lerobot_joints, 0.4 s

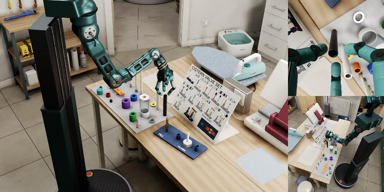R joints -39 15 98 -33 -89 -131, 440 217 193, 0 -1 -100, -95 30 0, 34, tips 0 -25 152, 22 13 152, -22 13 152. Torso joints 836. Base. Camera 620 -1556 1431, -14 80 -58, 99 16 -1
{"j1.pos": -39.2, "j2.pos": 15.4, "j3.pos": 98.4, "j4.pos": -32.6, "j5.pos": -89.3, "j6.pos": -130.5, "grip.pos": 23, "thumb_x.pos": 0.0, "thumb_y.pos": -25.4, "thumb_z.pos": 152.4, "index_x.pos": 21.7, "index_y.pos": 12.5, "index_z.pos": 151.9, "middle_x.pos": -21.7, "middle_y.pos": 12.5, "middle_z.pos": 151.9, "t1.pos": 836.0, "forward.pos": 0.0, "left.pos": 0.0, "turn_left.pos": 0.0}

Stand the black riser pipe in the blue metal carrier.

{"j1.pos": -40.5, "j2.pos": 16.6, "j3.pos": 95.0, "j4.pos": -32.0, "j5.pos": -87.1, "j6.pos": -129.6, "grip.pos": 23, "thumb_x.pos": 0.0, "thumb_y.pos": -25.5, "thumb_z.pos": 152.4, "index_x.pos": 22.2, "index_y.pos": 12.8, "index_z.pos": 152.1, "middle_x.pos": -22.1, "middle_y.pos": 12.7, "middle_z.pos": 152.1, "t1.pos": 836.0, "forward.pos": 0.0, "left.pos": 0.0, "turn_left.pos": 0.0}
